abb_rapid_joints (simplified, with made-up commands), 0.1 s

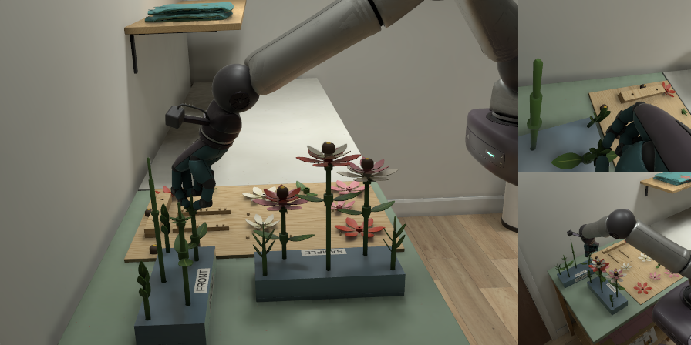R joints -38 59 -37 71 12 38 63, 690 143 136, -1 21 -98, 68 -72 -16, 4, tips 18 32 107, 19 59 108, 7 44 70, -10 41 62, -22 40 56. Torso joints 711. Base. Camera 572 1075 532, 0 -94 -33, -100 1 -4
MoveAbsJ [-37.8,59.0,-36.6,71.4,12.0,38.0,63.2], v10, fine, tool0;
g_MoveTo 3.7;
Set_thumb [17.8,32.4,106.7];
Set_index [18.7,58.5,108.3];
Set_middle [6.5,43.5,70.0];
Set_ring [-9.6,40.6,62.2];
Set_little [-21.5,39.9,56.2];
Set_torso [710.8];
Set_base [0.0,0.0,0.0];

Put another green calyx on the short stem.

g_MoveTo 5.1;
Set_thumb [17.8,30.4,106.7];
Set_index [18.7,60.5,108.3];
Set_ring [-9.7,40.7,62.2];
Set_little [-21.3,39.4,56.2];
